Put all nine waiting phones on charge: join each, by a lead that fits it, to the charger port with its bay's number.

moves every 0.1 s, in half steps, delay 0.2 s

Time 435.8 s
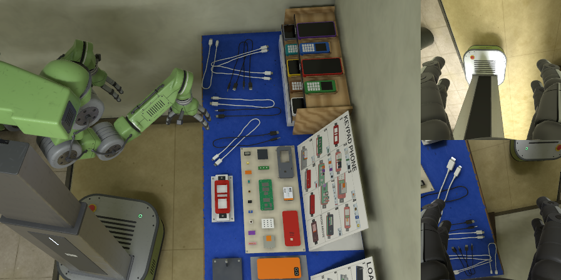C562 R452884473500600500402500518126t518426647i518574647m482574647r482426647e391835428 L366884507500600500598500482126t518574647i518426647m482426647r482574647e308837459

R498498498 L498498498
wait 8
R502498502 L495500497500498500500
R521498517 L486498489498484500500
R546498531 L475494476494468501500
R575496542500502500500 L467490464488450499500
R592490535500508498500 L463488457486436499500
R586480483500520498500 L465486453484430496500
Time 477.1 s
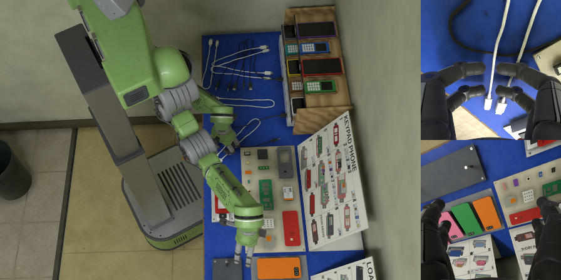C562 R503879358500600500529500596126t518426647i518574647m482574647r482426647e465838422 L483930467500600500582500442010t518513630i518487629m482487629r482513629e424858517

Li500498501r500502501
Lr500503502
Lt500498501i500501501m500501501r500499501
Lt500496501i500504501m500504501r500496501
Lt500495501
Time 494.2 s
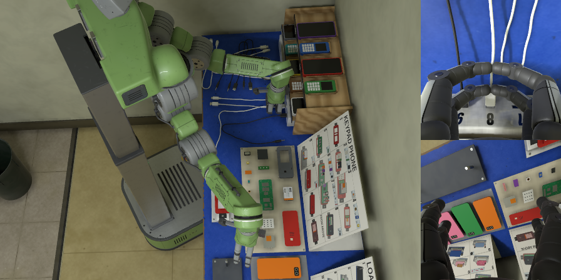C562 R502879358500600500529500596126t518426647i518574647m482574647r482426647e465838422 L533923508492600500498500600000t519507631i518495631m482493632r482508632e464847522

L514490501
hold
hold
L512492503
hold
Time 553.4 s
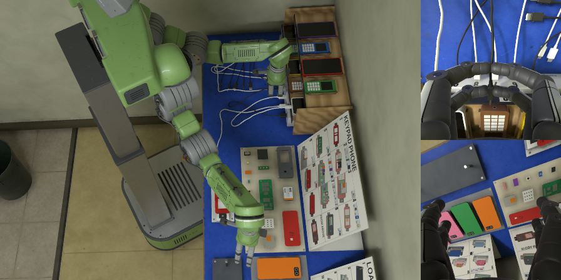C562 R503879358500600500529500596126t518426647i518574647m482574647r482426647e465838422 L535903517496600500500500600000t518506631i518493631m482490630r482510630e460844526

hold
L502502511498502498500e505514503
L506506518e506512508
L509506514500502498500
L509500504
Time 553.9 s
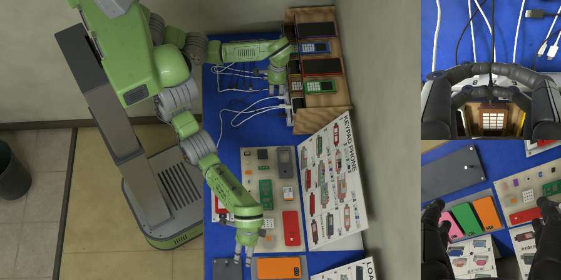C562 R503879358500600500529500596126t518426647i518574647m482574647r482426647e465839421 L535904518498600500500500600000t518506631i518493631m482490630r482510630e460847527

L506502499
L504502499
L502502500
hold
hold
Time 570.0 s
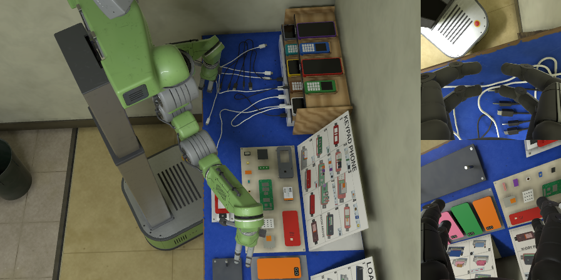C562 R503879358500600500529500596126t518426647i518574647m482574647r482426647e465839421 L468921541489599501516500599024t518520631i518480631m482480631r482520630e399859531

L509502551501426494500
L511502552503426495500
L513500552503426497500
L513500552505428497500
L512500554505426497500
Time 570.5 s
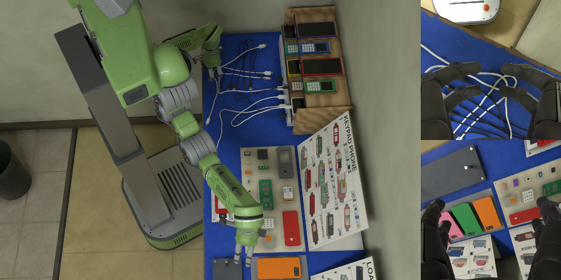C562 R503879358500600500529500596126t518426647i518574647m482574647r482426647e465839421 L471922555495600496448501585024t518520631i518480631m482480631r482520630e403862531

L514500556505426497500
L514502555507430497500
L513512544507442497500
L509520533504456499500
L504514519502476498500
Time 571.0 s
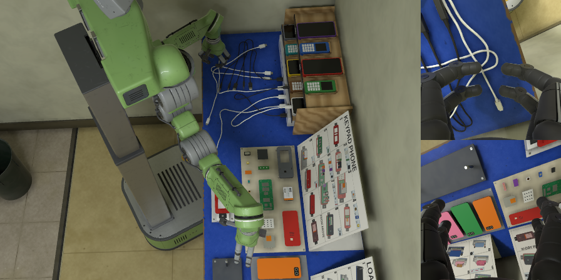C562 R503879358500600500529500596126t518426647i518574647m482574647r482426647e465839421 L475922569499600499406500534024t518520631i518480631m482480631r482520630e409864534

hold
hold
hold
hold
hold
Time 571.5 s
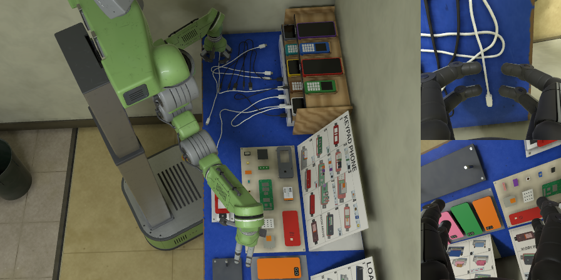C562 R503879358500600500529500596126t518426647i518574647m482574647r482426647e465839421 L477925573500600500402500519024t518520631i518480631m482480631r482520630e410864534

L502506517500496500500t500498499i500502499m500502499r500499499
L507510534500490500500t500495499i500505498m500505498r500495499
L511512543500488500500t500498500i500501500m500501500r500499500
L509514541500488500500t500497500i500504499m500504499r500496499
L507514534500490500500t500501501i500500501m500500501r500500501
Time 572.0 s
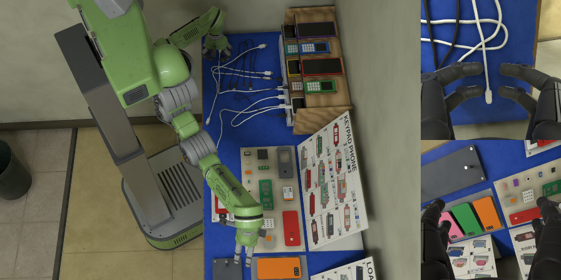C562 R503879358500600500529500596126t518426647i518574647m482574647r482426647e465839421 L478927579500600500401500514018t518517630i518483630m482483630r482517630e413865537

L505516524500494500500t500499499i500503499m500503499r500497499
L501518513t500501500i500499501m500499501r500501501
L499518506500498498500
L498510502i500498501m500498501
hold
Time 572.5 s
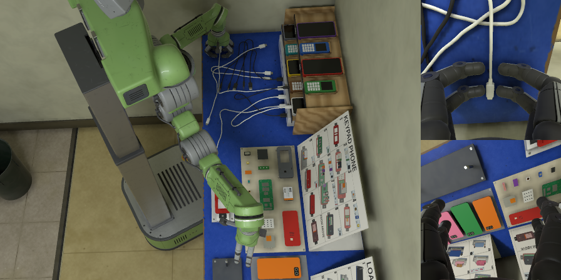C562 R503879358500600500529500596126t518426647i518574647m482574647r482426647e465839421 L480931584500600500400500508017t518517630i518484630m482484630r482516630e417865540

Lt500495501i500504501m500504501r500496501
hold
Li500505500m500505500r500496500
Lt500497500i500505500m500505500r500495500
Lt500497500i500505500m500501500r500500501
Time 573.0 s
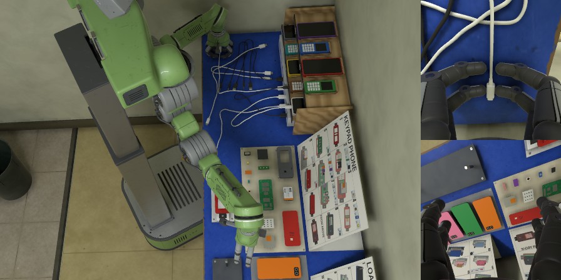C562 R503879358500600500529500596126t518426647i518574647m482574647r482426647e465839421 L480931584500600500400500508009t518512630i518488630m482487631r482513630e417865540

Lt500497500i500505500m500499500
Lt500496500i500505500r500501500
Li500505500
Lt500496500i500505500
Lt500496500i500505500
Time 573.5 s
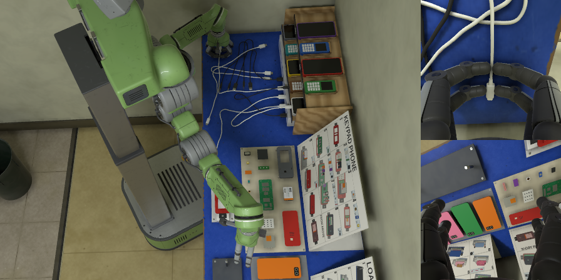C562 R503879358500600500529500596126t518426647i518574647m482574647r482426647e465839421 L480931584500600500400500508000t518508631i518493631m482487631r482513631e417865540

Lt500499499i500503498m500503499r500497499
Lt501496496i500508495m500508496r500492496
Lt501494495i500512492m500511494r500489494
Lt500493496
L496496499i500511494r500490495
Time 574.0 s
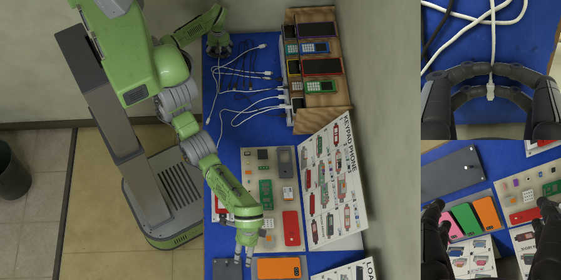C562 R503879358500600500529500596126t518426647i518574647m482574647r482426647e465839421 L480931584500600500400500508000t519508630i518494630m482488630r482512630e417865540

L496484499
L500466502
L498452502
L498460500
L498480500
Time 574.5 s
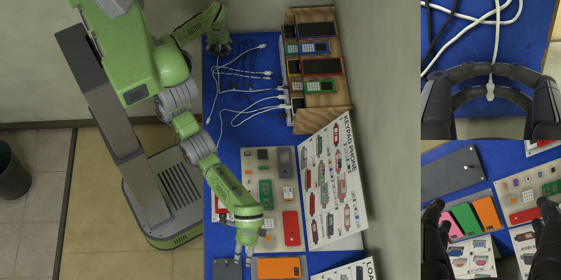C562 R503879358500600500529500596126t518426647i518574647m482574647r482426647e465839421 L479925584500600500400500508000t518507630i518494630m482488630r482511630e416864540

hold
hold
hold
L503474486500512500500
L508448467500524500500
L509430451500536500500
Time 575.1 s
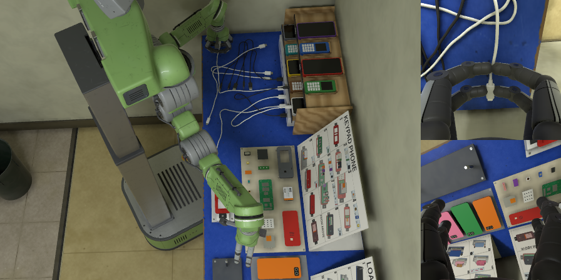C562 R503879358500600500529500596126t518426647i518574647m482574647r482426647e465839421 L480920583500600500401500511000t518507630i518494630m482488630r482511630e416863539

L513420441500546500500
L517416434500554500500
L520422429500562502500
L521428427498566502500
L521436427498570502500
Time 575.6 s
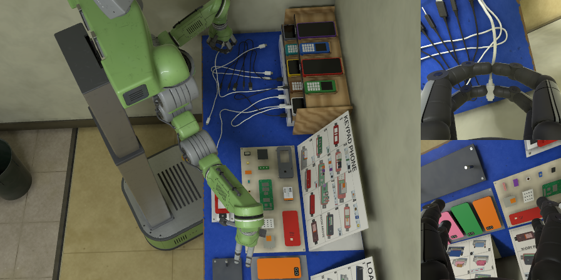C562 R503879358500600500529500596126t518426647i518574647m482574647r482426647e465839421 L484900567501600501415500553000t518507630i518494630m482488630r482511630e416857536

L519444426498572502500
L517454426498572502500
L514466429498572500500
L512476431498572500500
L507484434500572500500
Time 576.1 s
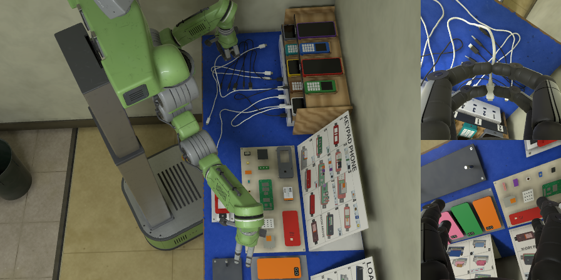C562 R503879358500600500529500596126t518426647i518574647m482574647r482426647e465839421 L490886547500600500467500594000t518507630i518494630m482488630r482511630e417847534

L504488435500572500500
L499496434498572500500
L492504435498572500500
L485514437498570500500
L482520436498570500500
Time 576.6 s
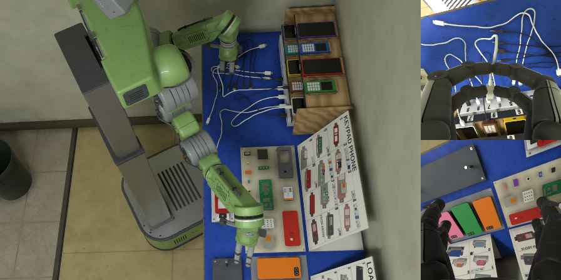C562 R503879358500600500529500596126t518426647i518574647m482574647r482426647e465839421 L490884528500600501534499594000t518507630i518495630m482488630r482511630e417844532

L476526435498572500500
L474530435498572500500
L472538432500572500500
L470548432500570500500
L466560431498568500500
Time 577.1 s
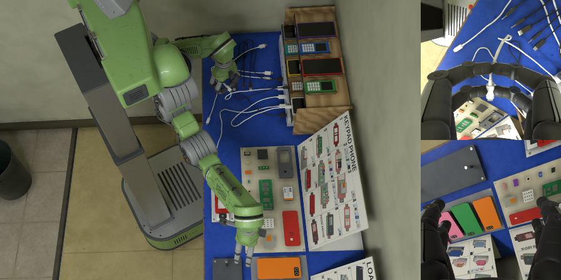C562 R503879358500600500529500596126t518426647i518574647m482574647r482426647e465839421 L485892510500600501586500551000t518507630i518495630m482488630r482511630e412846530

L464568430498564500500
L466574433498560500500m500510495
L467578437498554500500
L472586444498542500500
L478584452496528499500
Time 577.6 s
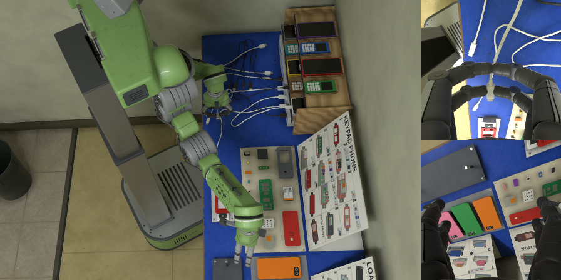C562 R503879358500600500529500596126t518426647i518574647m482574647r482426647e465839421 L476911491500600501600500494000t518508631i518495630m482488630r482511630e410853530

L486568464496516499500
L489550477498508500500
L491538484
L493532486
L495518493t500497497i500505496m500506497r500494497
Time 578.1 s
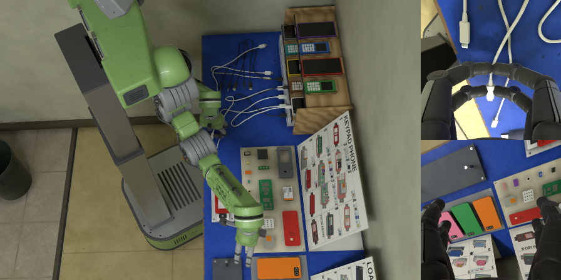C562 R503879358500600500529500596126t518426647i518574647m482574647r482426647e465839421 L472928482499600501598501478000t518508631i518495630m482488630r482511630e411858528

Lt500505499i500495499m500499500r500501500
L498500500t500510500i500489500m500495501r500506501
Lt501510501i500488501m500494501r500506501
Li500491501r500506501e500480500
Lt500502500i500496500r500502500
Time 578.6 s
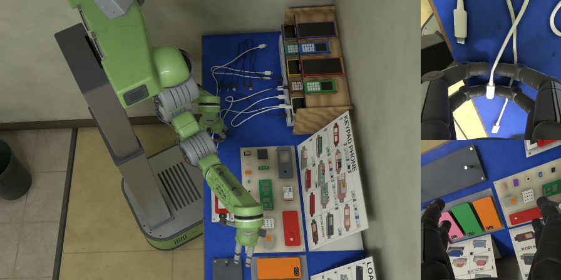C562 R503879358500600500529500596126t518426647i518574647m482574647r482426647e465839421 L472931480500600500598500479015t518516630i518486630m482484631r482516630e412858528

Li500499500
hold
Lt500499500
hold
hold
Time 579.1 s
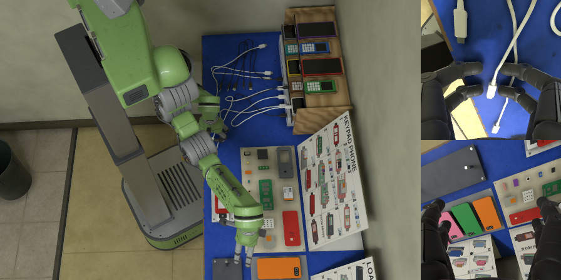C562 R503879358500600500529500596126t518426647i518574647m482574647r482426647e465839421 L472931480500600500598500479020t518518630i518482631m482482631r482518631e412857528

hold
L500480502
L499460504t500502500i500498500m500498500r500502500
L500456516
L503462533t500502500
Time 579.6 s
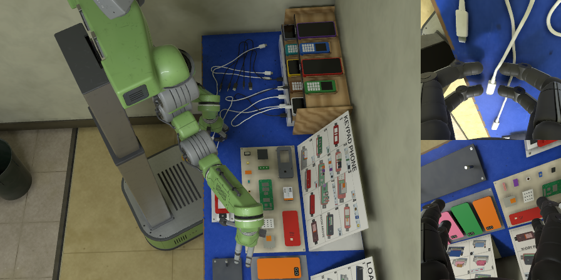C562 R503879358500600500529500596126t518426647i518574647m482574647r482426647e465839421 L472927481500600500598500479020t518518631i518482631m482481631r482518631e411856528

L510476566
L513488595500500500500
L516494608
L516496610
L516496610
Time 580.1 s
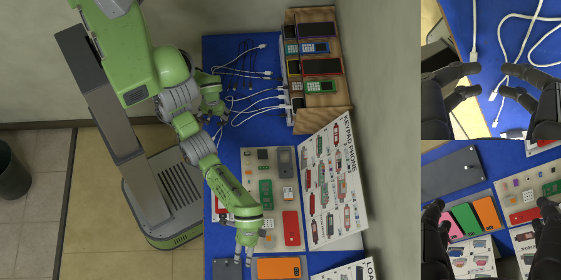C562 R503879358500600500529500596126t518426647i518574647m482574647r482426647e465839421 L475921500500600499598500479024t518520631i518480631m482480631r482520631e405854533

L516494610
L518494611
L518494611
L516496610
L516496610
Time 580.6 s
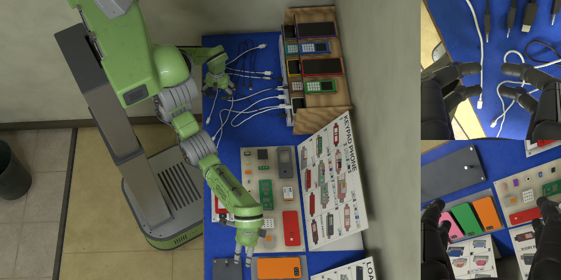C562 R503879358500600500529500596126t518426647i518574647m482574647r482426647e465839421 L480919529500600499598500479024t518520631i518480631m482480631r482520631e403852532

L518498611
L517504606
L511524576
L506540544
L501532521
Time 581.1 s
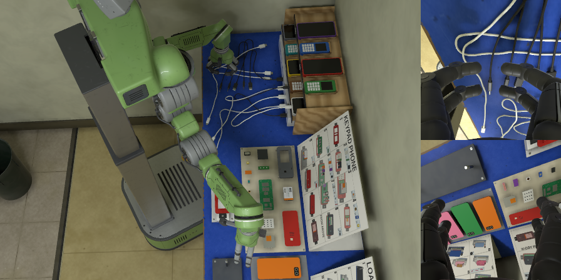C562 R503879358500600500529500596126t518426647i518574647m482574647r482426647e465839421 L484921556500600499598500479024t518520631i518480631m482480631r482520631e411852534

hold
hold
hold
L500516492500512498500t500496500i500503500m500503499r500497500
L502532484500520500500t500494500i500505500m500506499r500495500
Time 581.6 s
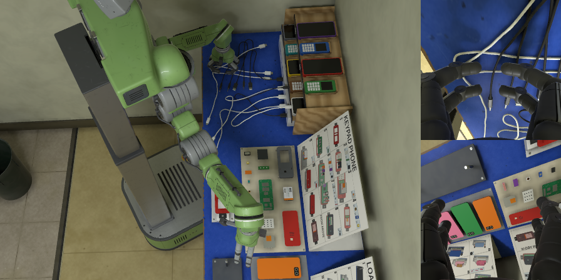C562 R503879358500600500529500596126t518426647i518574647m482574647r482426647e465839421 L484925558500600500598500479024t518520631i518480631m482480631r482520631e412854534

L501534488500514500500i500505500r500495500
L499526494t500499499i500503498m500503498r500497498
L498514498t500494496i500511494m500511494r500489494
Lt500502500i500501500m500501500r500499500
Lt500498499i500506498m500506498r500494498
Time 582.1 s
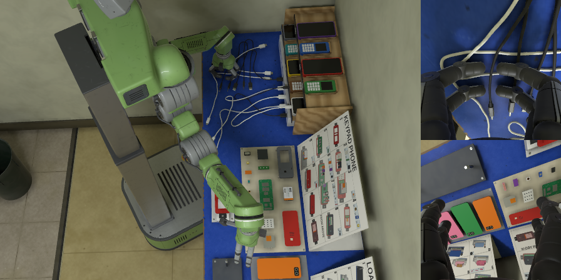C562 R503879358500600500529500596126t518426647i518574647m482574647r482426647e465839421 L485931556500600500595500469010t518513629i518487628m482488628r482513628e412855534

Lt500493497i500511495m500510496r500489495
L496502501t500486492i500520487m500519488r500480487
L496500501500502500500t500485492i500520487m500520487r500479486
L498488502t500486492m500521486r500478486
L498474502t500486491i500519487m500522485r500478485
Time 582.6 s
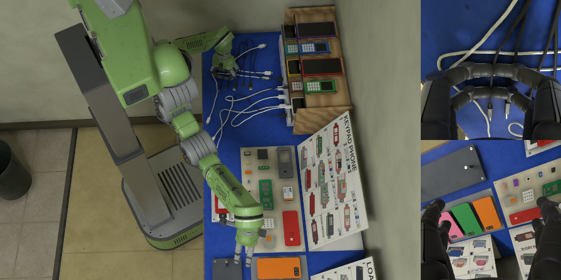C562 R503879358500600500529500596126t518426647i518574647m482574647r482426647e465839421 L485932556500600500595500469000t518509627i518495626m482493627r482507627e412855534

L500458502t500485491i500521486m500523484r500477484
L498452500t500484490i500521485m500524483r500477483
L500468500i500522484r500476482
Lt500484488i500523483m500525481r500475481
L500498502t500483488
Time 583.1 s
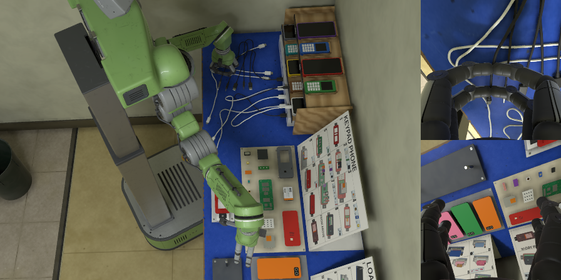C562 R503879358500600500529500596126t518426647i518574647m482574647r482426647e465839421 L485923555501600500595499469000t519507629i518495628m482494629r482507629e411853534

hold
L496500501500498500500t500483487m500525480r500474480
L478496497500492500500i500524482
L456494494500482500500i500524481r500474479
L443504487500476500500t500483486m500526479
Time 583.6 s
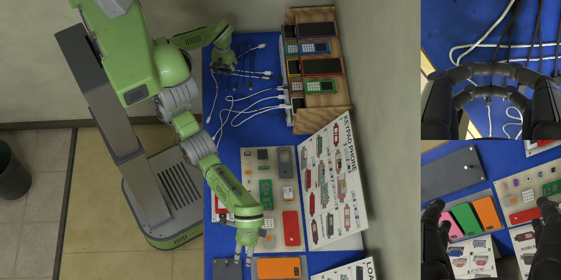C562 R503879358500600500529500596126t518426647i518574647m482574647r482426647e465839421 L483922555500600500596500471000t519507630i518495629m482493630r482506630e409853533

L441518480500476500500
L455526484500484500500
L472528489
L481530492500498502500
L485530493
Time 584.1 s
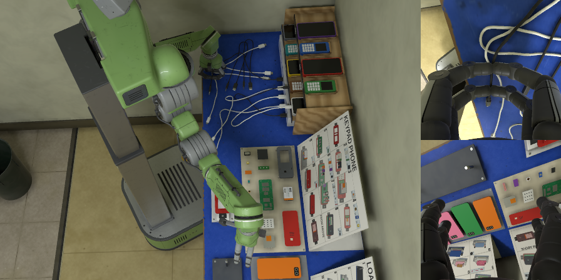C562 R503879358500600500529500596126t518426647i518574647m482574647r482426647e465839421 L471926551501600500599499487000t519507630i518495629m482494630r482506630e397854530

L491518496t500487490i500519486m500521484r500479484
L494506499t500497496i500505495m500507494r500493494
Lt500507500i500492501m500494500r500506500
Lt500508500i500489501m500491500r500509500
Lt500508502i500488502m500490501r500510501
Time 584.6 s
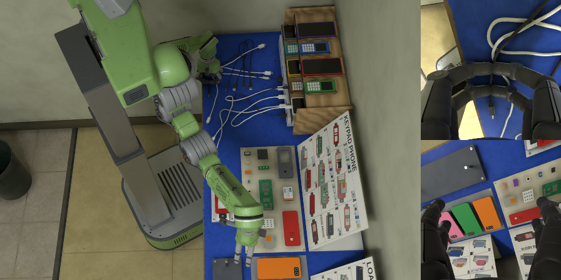C562 R503879358500600500529500596126t518426647i518574647m482574647r482426647e465839421 L469931550500600500599500487000t519509629i518494629m482493630r482507630e396855529

Lt500505501i500494501m500494501r500506501
Li500499500m500498500r500502500
hold
Lm500501500
hold
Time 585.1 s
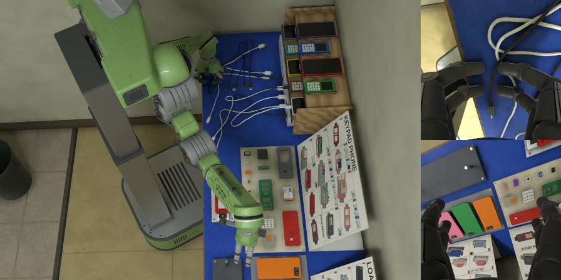C562 R503879358500600500529500596126t518426647i518574647m482574647r482426647e465839421 L469931550500600500599500487017t519517630i518484631m482484630r482516631e396855529

Lt499500501
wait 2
Lt500500501
hold
L498494491498498500500
L497486479498494500500
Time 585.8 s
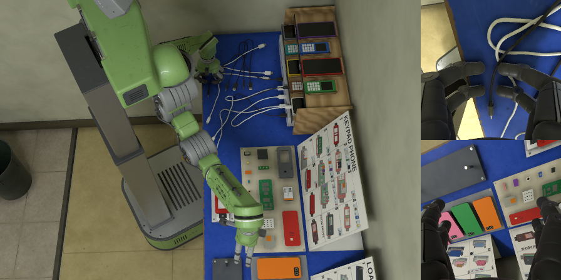C562 R503879358500600500529500596126t518426647i518574647m482574647r482426647e465839421 L469930550500600500599500487016t518516631i518484630m482485630r482516631e396855529

L497486469500494498500
L494492464t500499499
L493502468
L495510476
L497516485
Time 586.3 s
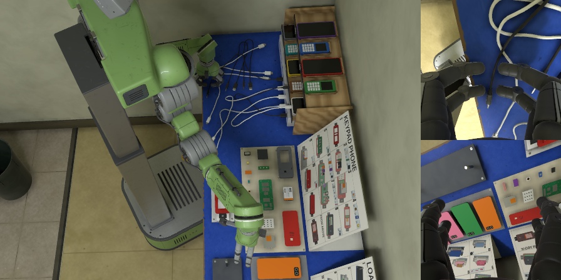C562 R503879358500600500529500596126t518426647i518574647m482574647r482426647e465839421 L468928543501600501600499490016t518516631i518484630m482485630r482516631e392854530

L499518494
L500512500
hold
L498504502
Lt501497500i500503500m500503500r500497500
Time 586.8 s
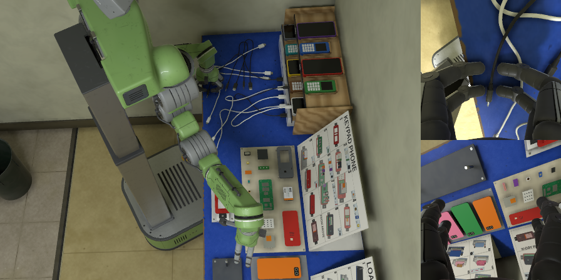C562 R503879358500600500529500596126t518426647i518574647m482574647r482426647e465839421 L468931540501600500600499490015t518515630i518485630m482485630r482516630e392855530

Lt500496501i500504501m500504501r500496501
Lt500496501i500504501m500504501r500496501
Lt500497500i500504500m500504500r500495500
Lt500497500i500505500m500505500r500495500
Lt500497500i500505500m500500501r500499500
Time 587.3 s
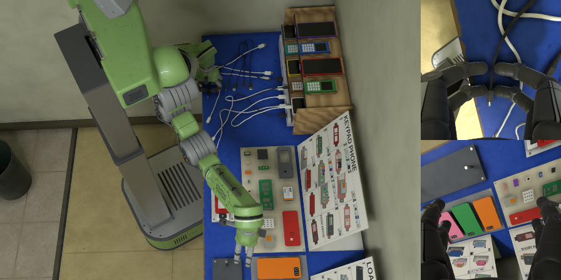C562 R503879358500600500529500596126t518426647i518574647m482574647r482426647e465839421 L468931540501600500600499490006t518511631i518489630m482489630r482512631e392855530

Lt500496500i500505500r500501500
Lt500496500i500505500m500499500
Lt500496500i500505500
Lt500500499i500501500m500501500r500499500
Lt500498498i500505497m500506498r500495498
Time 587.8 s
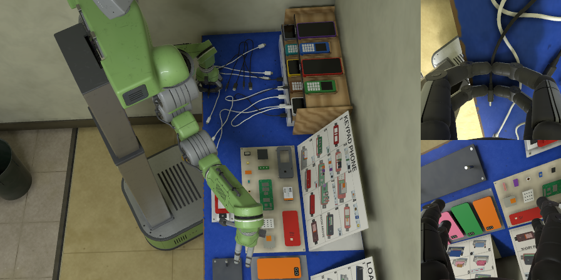C562 R503879358500600500529500596126t518426647i518574647m482574647r482426647e465839421 L468931540501600500600499490000t518507631i518493631m482488631r482512631e392855530

Lt500495496i500509494m500509495r500491495
L498500502t500493495i500511493m500511494r500489494
L498486500t500493496
L500468500i500510494
L502454500
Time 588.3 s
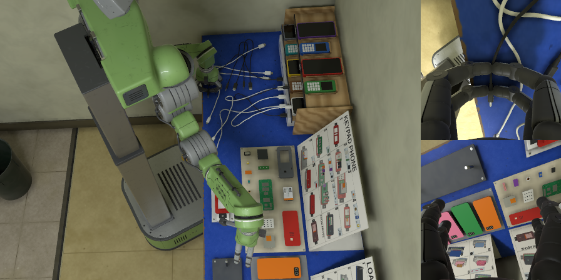C562 R503879358500600500529500596126t518426647i518574647m482574647r482426647e465839421 L468930540501600500600499490000t518507630i518494630m482490630r482511630e392855530

L500454498
L500474498
L500494500500500502500
L500500502
hold
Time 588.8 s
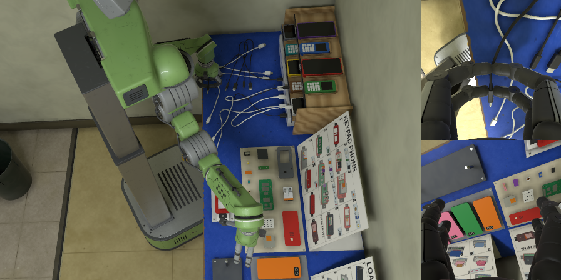C562 R503879358500600500529500596126t518426647i518574647m482574647r482426647e465839421 L468922539500600500600500491000t518507630i518494630m482490630r482511630e392852531

L500492498500496500500t500492495i500513492m500513493r500487493
L505468485500484500500t500490494i500515490m500515491r500485491
L511442470500472500500
L516420455500458500500t500490493i500515490m500516490r500485491
L523408446498448500500i500516490
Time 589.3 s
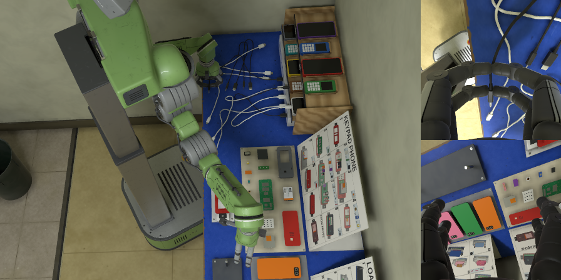C562 R503879358500600500529500596126t518426647i518574647m482574647r482426647e465839421 L470915536500600500600500502000t518507630i518494630m482490630r482510630e392851531

L532410440498442502500
Re500502500 L542418434498436502500e562478500
L551426428500432502500
L560434427500430502500
L568442435498428500500
